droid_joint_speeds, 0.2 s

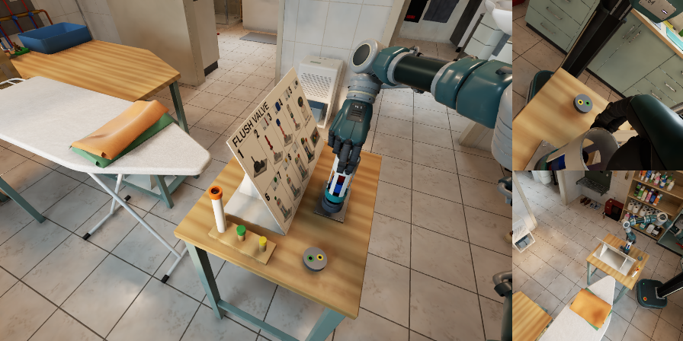R joints 107 34 -122 56 140 -107 -134, 555 -247 179, 0 -1 -100, -88 48 0, 49, tips 14 14 124, 24 78 125, 6 79 125, -10 42 56, -22 42 51. Torso joints 671. Base. Head -3 45. Camera 136 -8 575, 71 -3 -71, -5 -100 0

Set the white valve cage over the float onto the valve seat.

[-0.09, 0.14, 0.05, 0.10, 0.09, 0.26, 0.39, 0.65, 0.000, 0.000, 0.000, 0.000, 0.000, 0.000, 0.000, 0.000, 0.000, 0.000, 0.000, 0.000, 0.000, 0.000, 0.000, 0.000, 0.000, 0.000, 0.00, 0.00, 0.00]
